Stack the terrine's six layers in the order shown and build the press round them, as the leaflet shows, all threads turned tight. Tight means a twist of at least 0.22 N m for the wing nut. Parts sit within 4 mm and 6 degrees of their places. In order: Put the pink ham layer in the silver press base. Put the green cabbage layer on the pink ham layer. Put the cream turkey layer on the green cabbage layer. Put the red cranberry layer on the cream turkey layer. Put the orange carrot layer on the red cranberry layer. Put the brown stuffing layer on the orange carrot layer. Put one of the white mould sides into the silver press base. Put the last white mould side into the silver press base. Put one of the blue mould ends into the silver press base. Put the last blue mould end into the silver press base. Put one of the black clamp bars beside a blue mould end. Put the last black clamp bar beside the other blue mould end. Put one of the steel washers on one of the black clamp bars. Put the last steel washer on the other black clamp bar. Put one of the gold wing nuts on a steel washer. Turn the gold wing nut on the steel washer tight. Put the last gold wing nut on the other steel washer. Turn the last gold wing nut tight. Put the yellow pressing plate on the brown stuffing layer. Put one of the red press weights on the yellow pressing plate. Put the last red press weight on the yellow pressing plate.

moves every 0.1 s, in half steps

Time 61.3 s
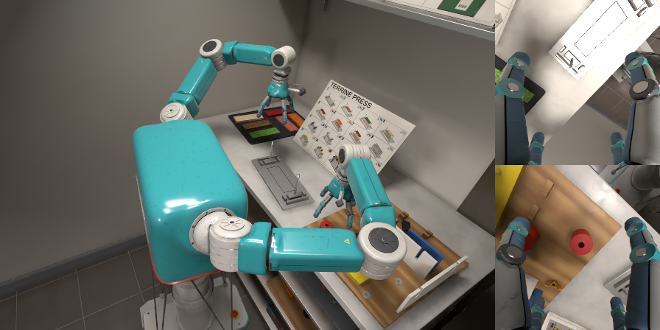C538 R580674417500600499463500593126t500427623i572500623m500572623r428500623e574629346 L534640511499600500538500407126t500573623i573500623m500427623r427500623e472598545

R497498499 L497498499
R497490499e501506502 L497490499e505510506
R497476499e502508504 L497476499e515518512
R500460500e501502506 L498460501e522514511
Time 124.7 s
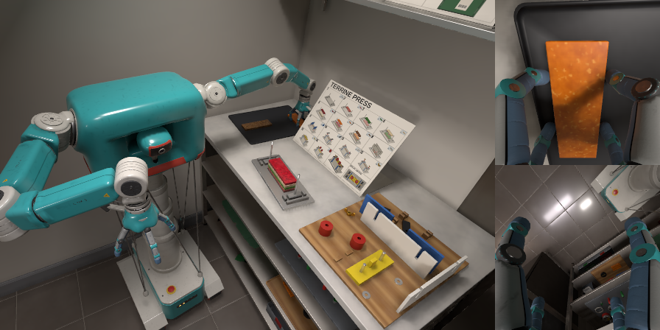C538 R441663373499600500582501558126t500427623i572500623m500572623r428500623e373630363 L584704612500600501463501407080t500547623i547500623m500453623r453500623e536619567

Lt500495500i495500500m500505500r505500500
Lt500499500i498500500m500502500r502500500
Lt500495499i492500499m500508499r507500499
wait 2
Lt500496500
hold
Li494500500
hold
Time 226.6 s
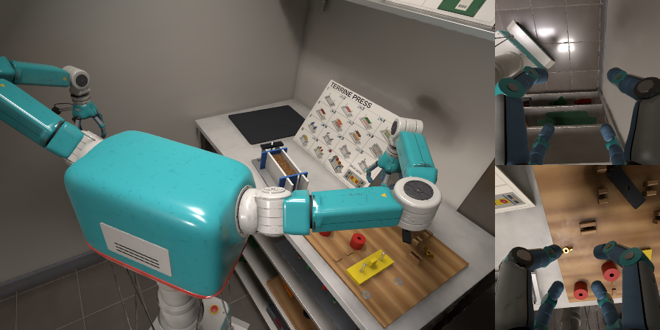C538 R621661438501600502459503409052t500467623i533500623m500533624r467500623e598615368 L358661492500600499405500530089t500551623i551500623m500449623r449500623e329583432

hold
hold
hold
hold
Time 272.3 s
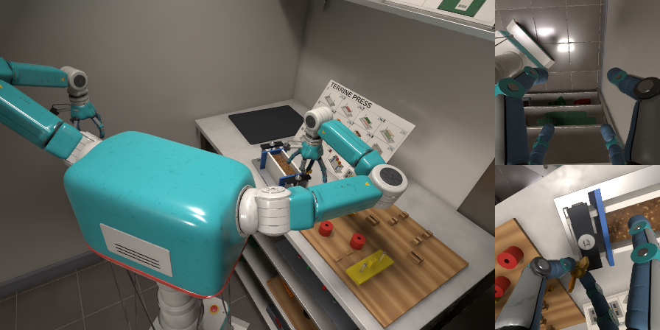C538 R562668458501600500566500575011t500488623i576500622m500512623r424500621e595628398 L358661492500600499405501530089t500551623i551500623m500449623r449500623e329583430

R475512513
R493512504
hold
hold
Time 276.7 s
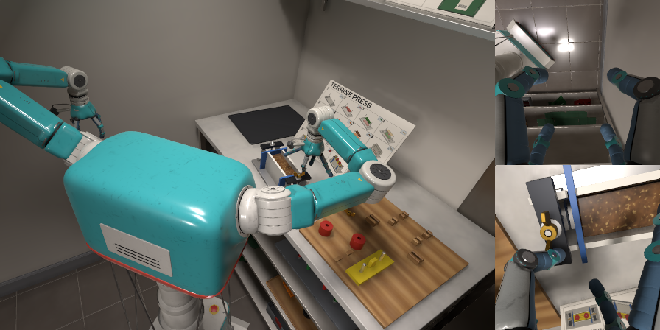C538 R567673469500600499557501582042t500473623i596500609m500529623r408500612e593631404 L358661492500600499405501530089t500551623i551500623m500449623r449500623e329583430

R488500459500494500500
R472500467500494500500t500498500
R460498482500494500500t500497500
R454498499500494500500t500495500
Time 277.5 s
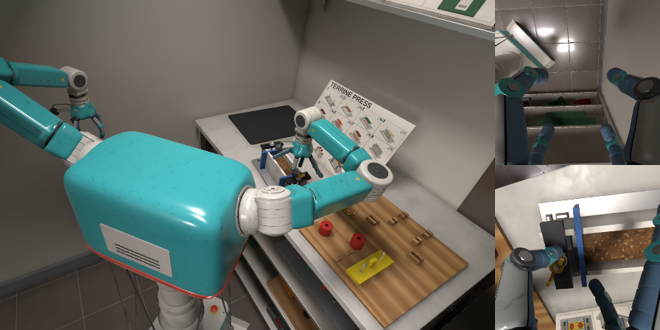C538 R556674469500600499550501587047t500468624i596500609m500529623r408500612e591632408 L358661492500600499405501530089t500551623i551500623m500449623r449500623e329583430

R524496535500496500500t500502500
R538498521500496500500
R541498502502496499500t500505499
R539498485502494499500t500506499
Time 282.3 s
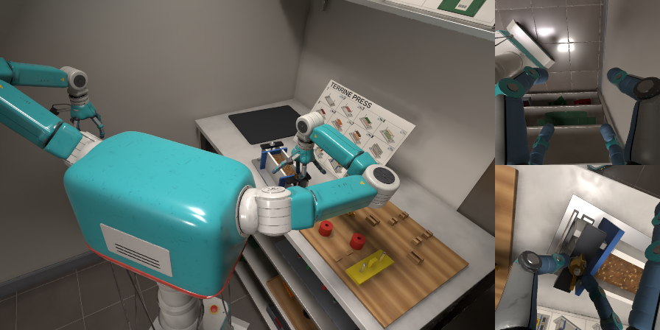C538 R557675461501600499495501600022t500480621i595500610m500516621r407500611e594632401 L358661492500600499405501530089t500551623i551500623m500449623r449500623e329583430

Rt500506497i498500502m500488495r499500499
Rt500503501i501500500m500500502r497500497
Rm500502502
Rm500507503r497500497
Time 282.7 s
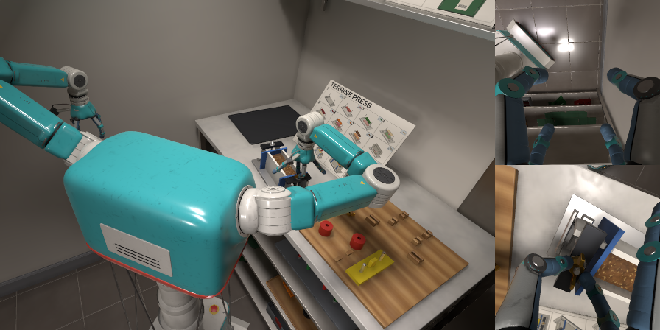C538 R557675462501600499495501600015t500484622i594500611m500513622r407500611e594632401 L358661492500600499405501530089t500551623i551500623m500449623r449500623e329583430

R501498497500506500500m500503501
R499498498500526500500t500501500r497500497
R500498500500544500500
R500496500500552500500
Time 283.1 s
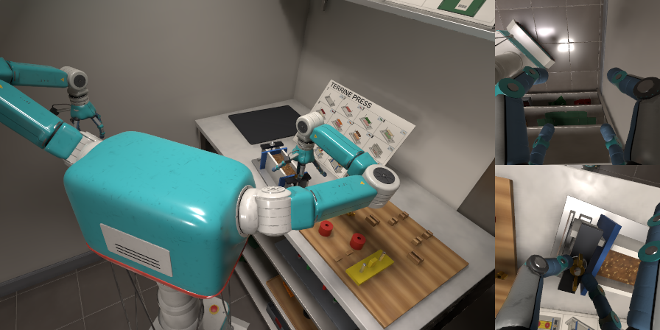C538 R557675461501600499513501599018t500484623i595500610m500516623r407500611e594632401 L358661492500600499405501530089t500551623i551500623m500449623r449500623e329583430

R499496498502554499500
R499498498502554499500
R500498500500554500500
R500498500500554500500
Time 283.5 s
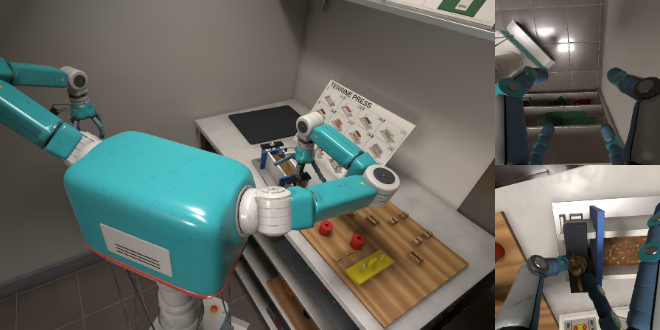C538 R558675461501600499547500589018t500485623i595500610m500516623r407500611e594632401 L358661492500600499405501530089t500551623i551500623m500449623r449500623e329583430

R499498498500554500500
R499498498502554499500m500499500
R500496500502554499500
R500496500500554500500
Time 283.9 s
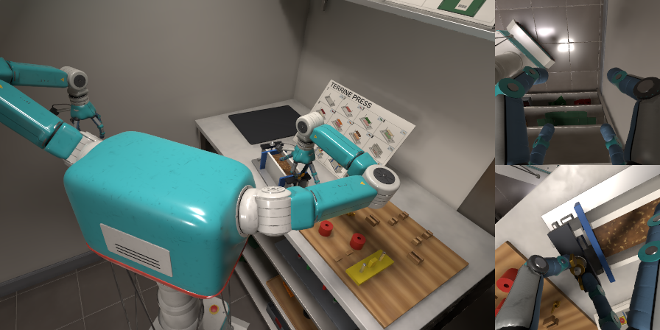C538 R558675461501600500581499559018t500484623i595500610m500516623r407500611e594632401 L358661492500600499405501530089t500551623i551500623m500449623r449500623e329583430

R499498498500554500500e500494500
R499498498500554500500
R500498500500554500500
R500498500500554500500
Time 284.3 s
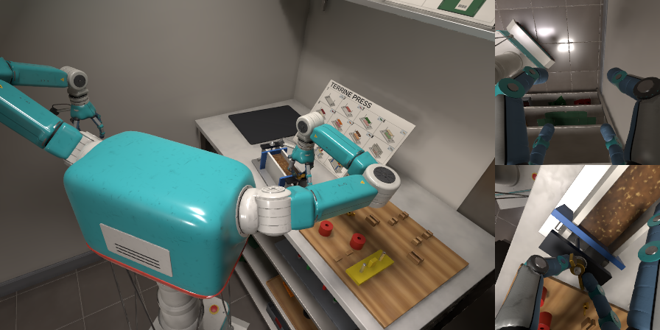C538 R558675461501600499597500522019t500484623i595500610m500516623r407500611e594631401 L358661492500600499405501530089t500551623i551500623m500449623r449500623e329583430

R500498500502554499500
R500498500502554499500
R500498500500554500500m500498499
R500498500500554500500t500501499
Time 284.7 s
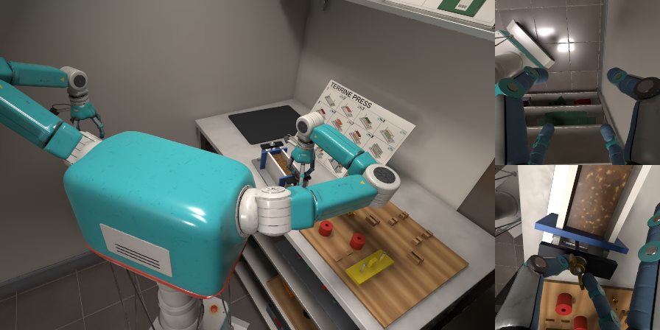C538 R558675461501600499599499488019t500484623i595500610m500516623r407500611e594631401 L358661492500600499405501530089t500551623i551500623m500449623r449500623e329583430

R500498500500554500500
R500496500500554500500
R500496500500554500500
R500498500502554499500
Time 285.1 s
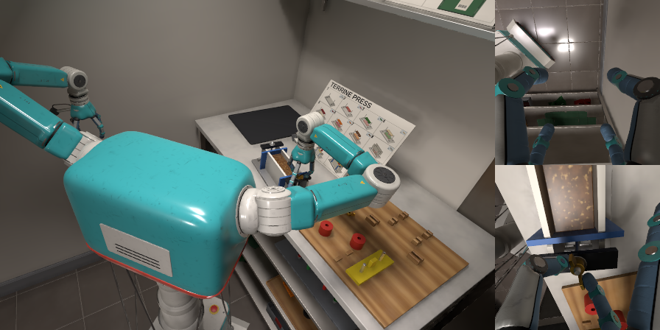C538 R558675461501600499586499450019t500484623i595500610m500516623r407500611e594631401 L358661492500600499405501530089t500551623i551500623m500449623r449500623e329583430

R500498500501554497500
R500496500499556498500
R500496500500556500500
R500498500500554500500m500497499
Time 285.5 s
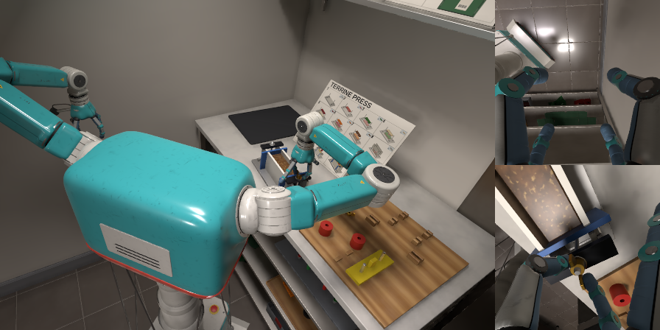C538 R557675461501600499555498417019t500484623i595500610m500517623r407500611e594631401 L358661492500600499405501530089t500551623i551500623m500449623r449500623e329583430

R500498500500550500500
R500496500500538500500t500502500
R500496500502524499500m500496499
R500498500502520499500
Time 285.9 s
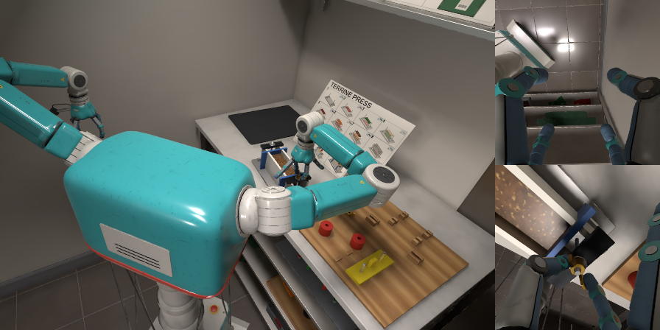C538 R557675461501600499530498405020t500484624i595500610m500517624r407500611e594631401 L358661492500600499405501530089t500551623i551500623m500449623r449500623e329583430

R500498500500520500500t500502499
R499498498500520500500m500495498
R499498498500518500500
R500498500500518500500m500494498
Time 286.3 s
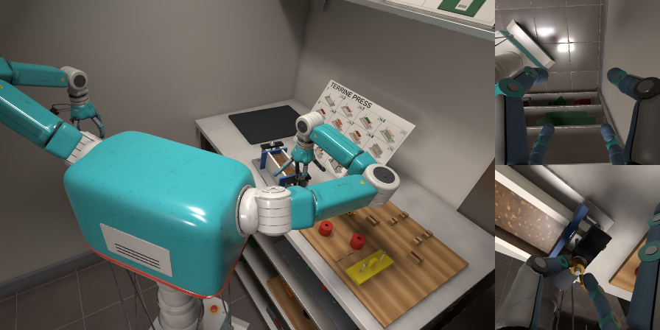C538 R557675461501600499517499402020t500484624i595500610m500517624r407500611e594631401 L358661492500600499405501530089t500551623i551500623m500449623r449500623e329583430

R500498500500494500500
Rt500503499
hold
Rm500494497
hold
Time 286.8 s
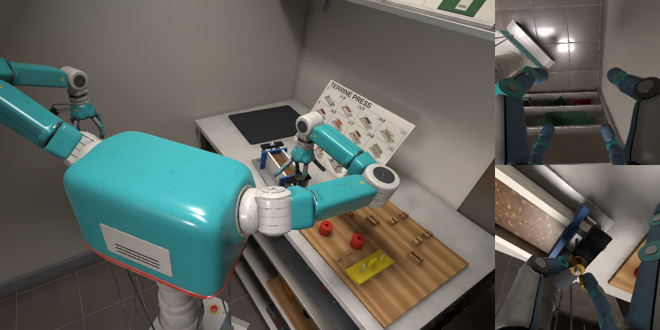C538 R557675461501600499520499402019t500484623i595500610m500517624r407500611e594631401 L358661492500600499405501530089t500551623i551500623m500449623r449500623e329583430

R499498498500494500500t500497498m500499497
R499498498500478500500t500496498m500500497
R500486500500476500500t500495499m500501498
R499466498500486500500m500502499
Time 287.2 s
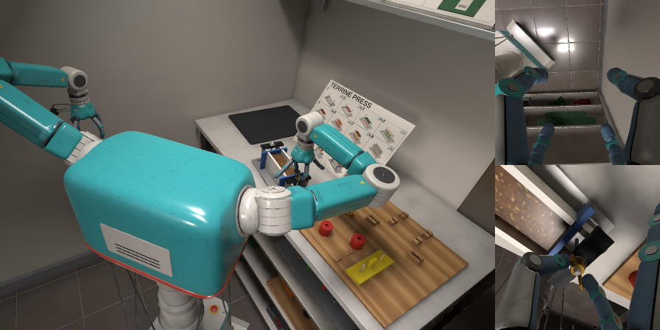C538 R558674461501600499532498405022t500481622i595500610m500517621r407500611e594631401 L358661492500600499405501530089t500551623i551500623m500449623r449500623e329583430

R508454494t500499501m500503501
R525452483t500500501m500503502
R552458465
R580468446
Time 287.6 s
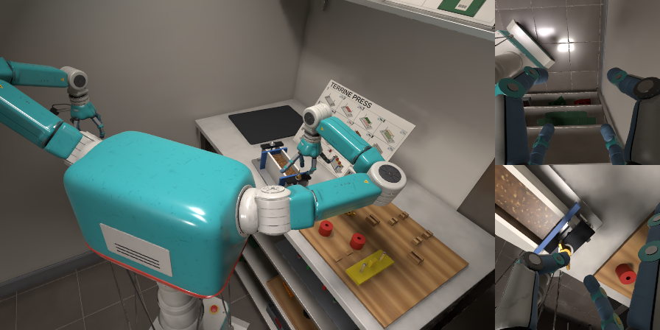C538 R563665458501600499533499406027t500479623i595500610m500520623r407500611e596626396 L358661492500600499405501530089t500551623i551500623m500449623r449500623e329583430

R599476434
R603480430
R603482430
R604482431
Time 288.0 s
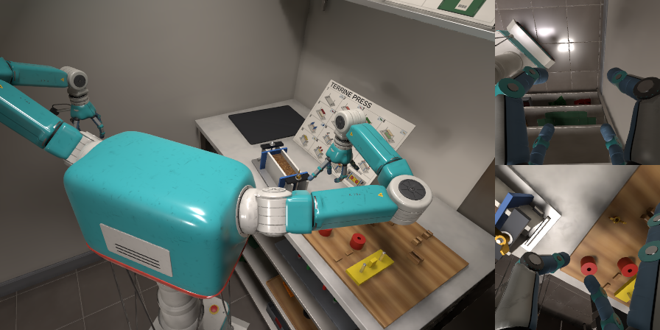C538 R582661445501600499533499406027t500479623i595500610m500520623r407500611e599619374 L358661492500600499405501530089t500551623i551500623m500449623r449500623e329583430

R599482434
R590486439
R570496453
R540512473
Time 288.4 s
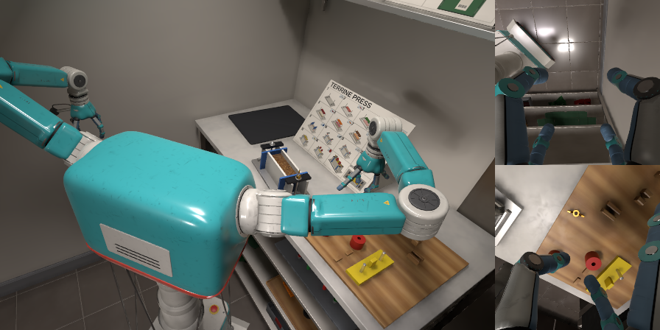C538 R604658431501600499533499406027t500479623i595500610m500520623r407500611e597613360 L358661492500600499405501530089t500551623i551500623m500449623r449500623e329583430

R517516489
R505508497
hold
hold
hold
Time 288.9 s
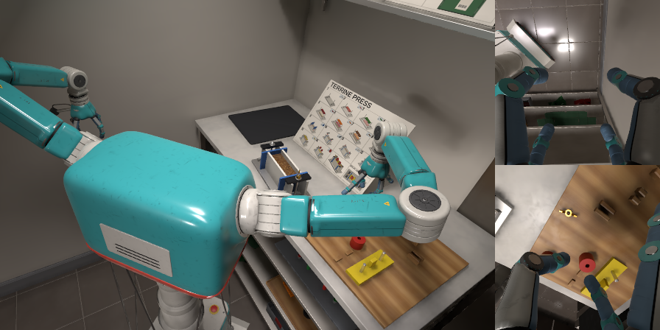C538 R607661429501600499533498406027t500479623i595500610m500520623r407500611e596613359 L358661492500600499405501530089t500551623i551500623m500449623r449500623e329583430

hold
B502500504
B506500514
B510500525
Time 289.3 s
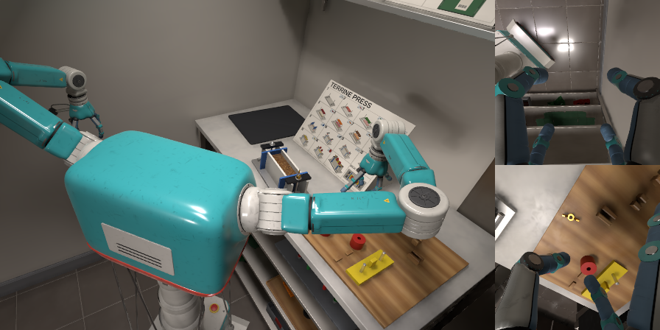C538 R606661434501600499535499406027t500479623i595500610m500520623r407500611e597613362 L357661491500600499404501528089t500551623i551500623m500449623r449500623e329583430

B509500524
hold
hold
hold
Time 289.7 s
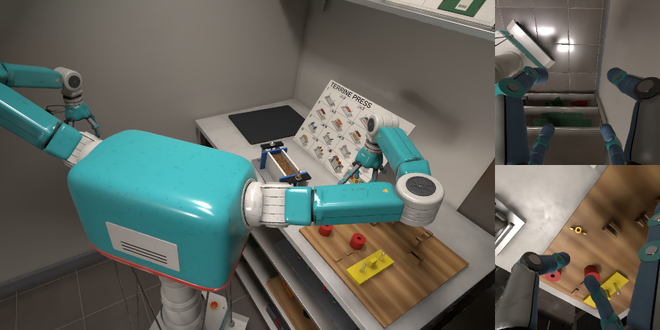C538 R606661440501600499539498408027t500479623i595500610m500520623r407500611e599613370 L354661489500600499403501525089t500551623i551500623m500449623r449500623e328583427

hold
hold
hold
hold
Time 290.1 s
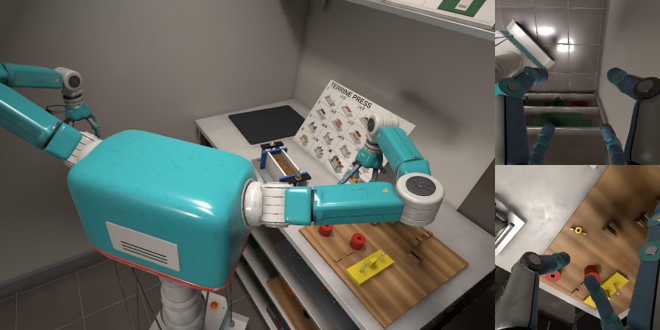C538 R606661441501600499539498408027t500479623i595500610m500520623r407500611e599613370 L354661489500600499403501525089t500551623i551500623m500449623r449500623e328583427

hold
hold
R500502500 B500500500
R502504499500496500500
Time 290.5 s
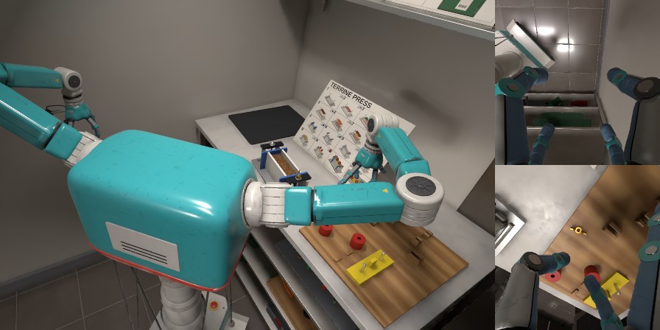C538 R606661441501600499539498408027t500479623i595500610m500520623r407500611e599613370 L354661490500600499403501525089t500551623i551500623m500449623r449500623e328583427

R502510499500478500500
R500514500500458500500
R500520500500446500500
R502524499500440500500
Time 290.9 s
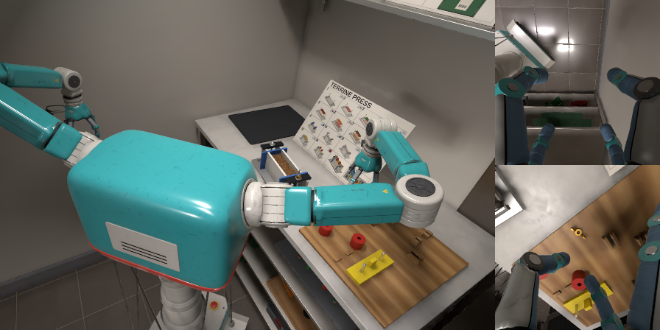C538 R606665441501600499566498425027t500479623i595500610m500520623r407500611e600614370 L354661489500600499403501525089t500551623i551500623m500449623r449500623e328583427

R502526499500438500500
R500528500500436500500
R500534500498436501500
R502536499500436500500
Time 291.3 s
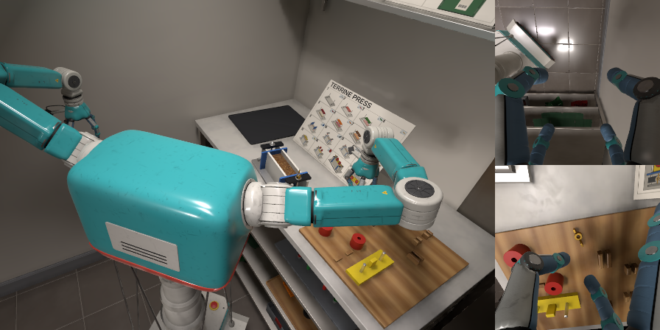C538 R606673441501600499593498464027t500479623i595500610m500520623r407500611e600616370 L354661489500600499403501525089t500551623i551500623m500449623r449500623e328583427

R502536499500438500500
R501534497500438500500
R502532499500436500500
R502530499500436500500
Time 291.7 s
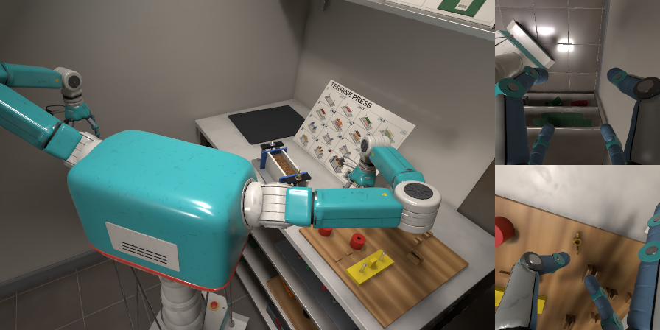C538 R607680441502600499599498510027t500479623i595500610m500520623r407500611e600618370 L354661489500600499403501525089t500551623i551500623m500449623r449500623e328583427

R500528500500438500500
R500528500500440500500
R502530499500450500500
R502536499500462500500
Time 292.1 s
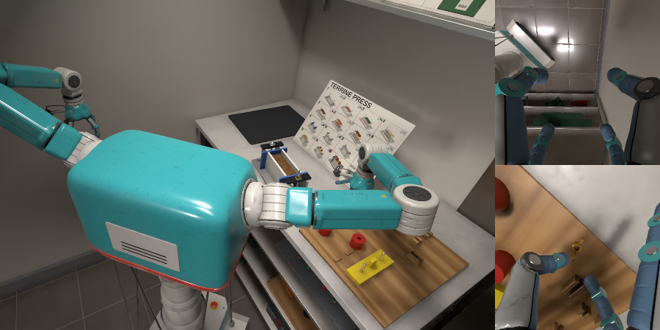C538 R607686441502600500589499546027t500479623i595500610m500520623r407500611e601621370 L354661489500600499403501525089t500551623i551500623m500449623r449500623e328583427

R500538500501480502500
R500534500501494502500
R501520497
hold
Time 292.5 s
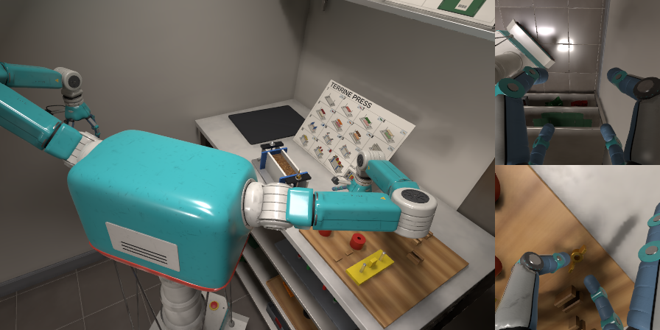C538 R607694441501600500584499554027t500479623i595500610m500520623r407500611e601624371 L354661489500600499403501525089t500551623i551500623m500449623r449500623e328583427

hold
hold
R498508501
R498520501499500503500
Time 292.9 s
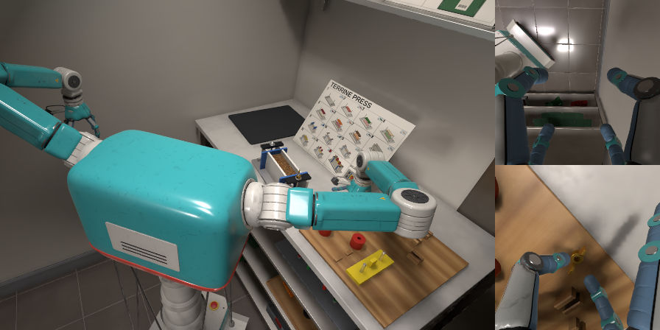C538 R607695441500600500584500554027t500479623i595500610m500520623r407500611e601624371 L354661489500600499403501525089t500551623i551500623m500449623r449500623e328583427

R500524500
R500522500
R500520500
R499518498t500504500m500496500
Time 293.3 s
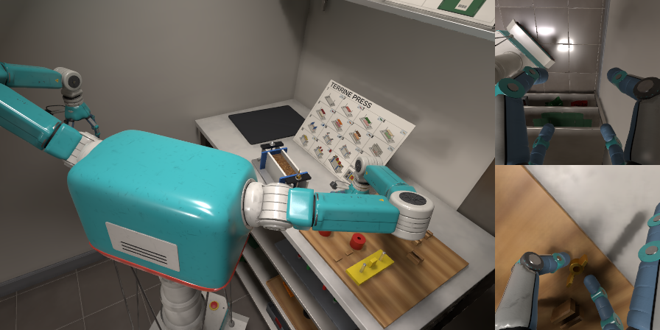C538 R607700441500600500584501554027t500479623i595500610m500520623r407500611e602628372 L354661489500600499403501525089t500551623i551500623m500449623r449500623e328583427

R499510498m500495500
Rt500505500m500495500
Rt500504500m500495500
Rt500504500m500495500
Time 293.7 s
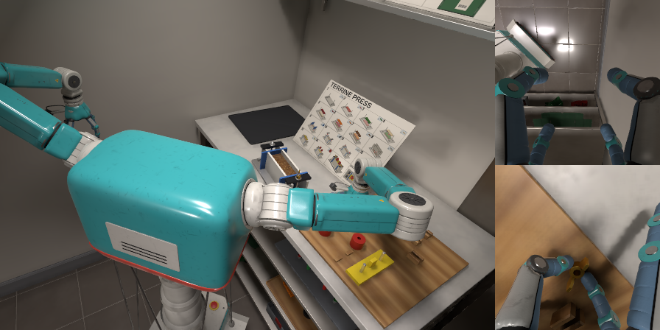C538 R607701441500600500584501554016t500485623i595500610m500515623r407500611e602628372 L354661489500600499403501525089t500551623i551500623m500449623r449500623e328583427

Rt500504500m500495500
Rt500505500m500494500
Rt500502499i501500499m500495498r497500497
Rt500505496i499500501m500490494r499500499
